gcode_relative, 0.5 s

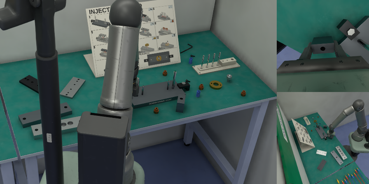R 431 5 37, -1 0 -100, 95 -30 -1, 58. Base. Camera -941 -138 1173, 79 6 -61, 12 -99 7

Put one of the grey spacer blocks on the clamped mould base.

G91 G1 X13.8 Y-12.9 Z90.8 A0.0 B-0.3 C6.3 S47.8
